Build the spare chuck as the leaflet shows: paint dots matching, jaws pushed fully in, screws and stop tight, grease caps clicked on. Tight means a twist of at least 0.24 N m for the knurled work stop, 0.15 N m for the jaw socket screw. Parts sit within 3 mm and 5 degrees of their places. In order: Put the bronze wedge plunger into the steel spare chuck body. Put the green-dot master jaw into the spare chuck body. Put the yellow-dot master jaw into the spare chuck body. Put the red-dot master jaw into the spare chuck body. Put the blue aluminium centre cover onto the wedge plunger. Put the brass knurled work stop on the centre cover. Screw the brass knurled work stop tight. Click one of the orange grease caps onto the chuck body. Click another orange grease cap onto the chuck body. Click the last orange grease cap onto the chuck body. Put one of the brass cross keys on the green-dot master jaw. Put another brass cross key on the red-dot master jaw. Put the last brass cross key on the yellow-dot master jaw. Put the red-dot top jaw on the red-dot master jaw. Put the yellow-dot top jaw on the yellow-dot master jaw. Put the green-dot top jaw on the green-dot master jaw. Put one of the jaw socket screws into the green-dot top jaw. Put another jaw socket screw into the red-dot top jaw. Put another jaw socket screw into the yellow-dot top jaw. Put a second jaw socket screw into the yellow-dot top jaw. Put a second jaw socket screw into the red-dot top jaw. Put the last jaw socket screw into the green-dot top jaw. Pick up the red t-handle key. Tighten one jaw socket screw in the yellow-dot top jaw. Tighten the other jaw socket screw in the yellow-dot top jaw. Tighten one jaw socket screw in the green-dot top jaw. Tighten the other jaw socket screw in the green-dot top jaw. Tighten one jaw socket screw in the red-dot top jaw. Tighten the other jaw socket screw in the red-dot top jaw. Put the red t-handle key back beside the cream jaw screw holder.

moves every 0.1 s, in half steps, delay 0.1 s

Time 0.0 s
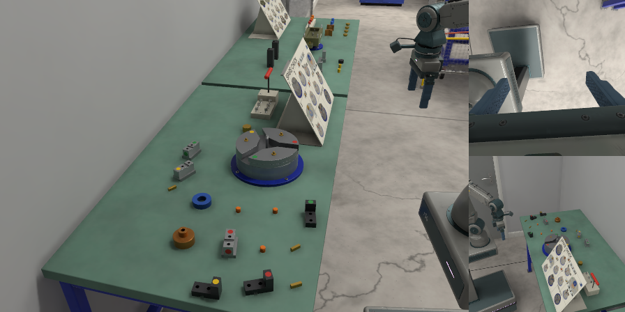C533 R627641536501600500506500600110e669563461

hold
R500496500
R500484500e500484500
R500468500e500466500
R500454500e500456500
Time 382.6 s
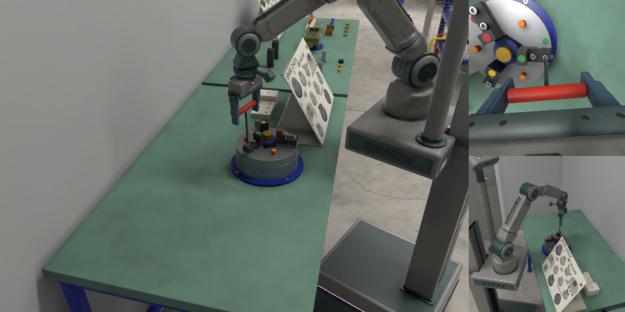C533 R502654537499600501426500432095e581561558

R504502501500602500500
R504502501500604500500
R504502501500604500500e505506470
R504500501500602498500
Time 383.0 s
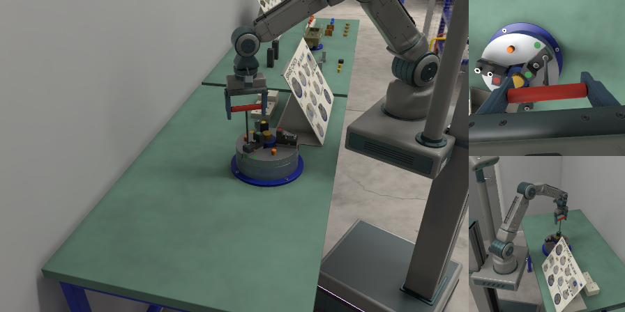C533 R502654538500600502400500494095e582561554

R504500499500602500500
R504500499498604500500e505506472
R504500499498604500500
R503500497500602500500
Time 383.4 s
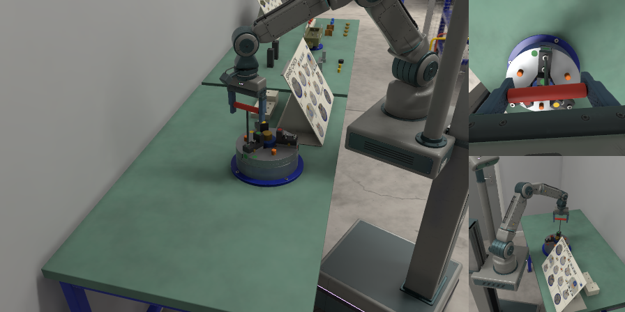C533 R503654538501600501432500573095e584562546

R503500497500602500500
R503500497498604500500e505510472
R503500497498604500500
R501500494500602500500
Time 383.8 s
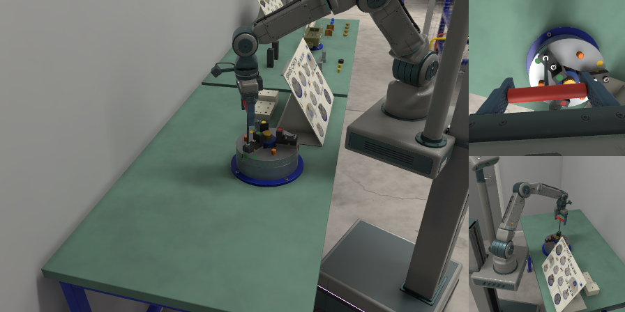C533 R503654538502600501493500600095e585564542

R501500496500602500500
R501500496498604501500e505514470
R499500496498604501500
R499500496500602502500
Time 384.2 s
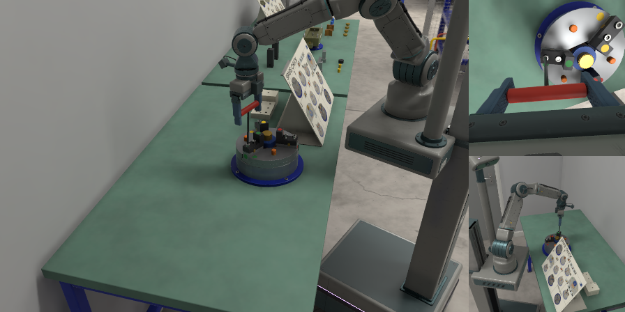C533 R504654537502600499566499575095e586566536

R497500495500602500500
R497500497500604502500e503518470
R496500499500604502500
R496500499500602502500
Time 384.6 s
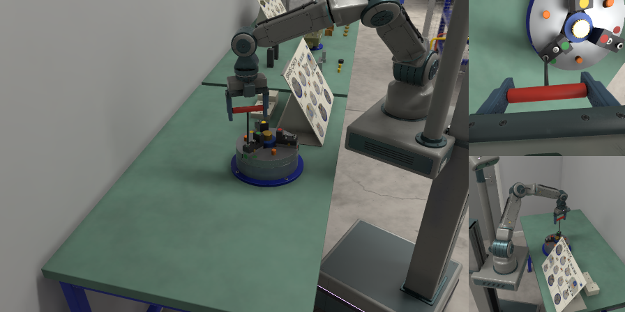C533 R503654536501600499600499507095e587570530

R496500499500604502500e503522470
R496500499500598500500
R498500500500562500500
R500500500500524500500
